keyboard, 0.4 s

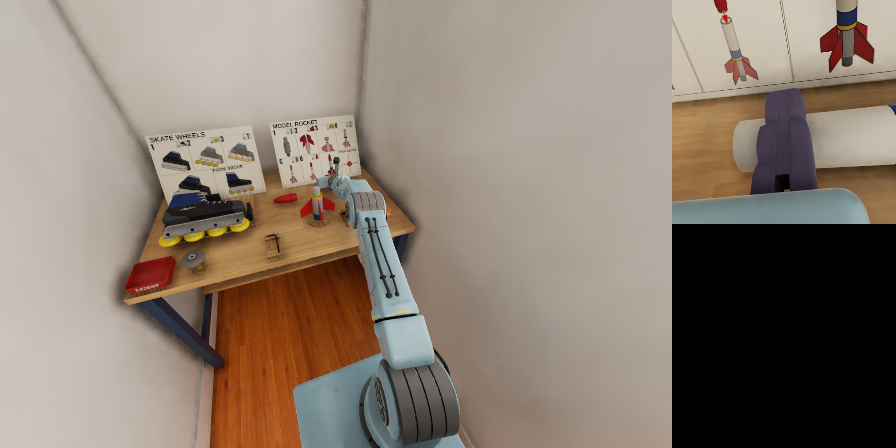R -41 556 951, -39 25 88, 92 1 40, 0. Camera 617, 0 67 74, 100 0 0

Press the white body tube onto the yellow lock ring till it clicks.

> a4 f18 w20
